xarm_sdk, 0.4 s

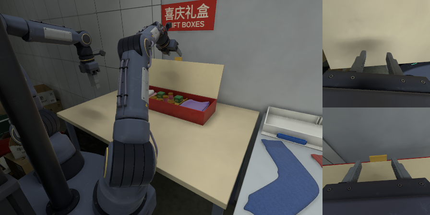R 758 -40 299, 82 -13 -56, -16 -99 0, 69. L 399 260 179, 8 -3 -100, -33 -94 0, 46. Base. Camera -175 -413 433, 80 41 -44, 44 -90 -3
right.set_servo_cartesian([757.9, -39.5, 299.4, -179.9, -56.2, -9.1])
right.set_gripper_position(535)
left.set_servo_cartesian([399.0, 259.6, 179.5, -180.0, -5.1, -19.4])
left.set_gripper_position(357)
base.move(0.0, 0.0, 0.0)

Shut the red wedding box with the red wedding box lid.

right.set_servo_cartesian([760.8, -41.9, 296.9, -179.8, -56.0, -9.3])
left.set_servo_cartesian([399.1, 259.5, 179.4, -179.9, -5.0, -19.4])
base.move(0.0, -0.1, 0.0)
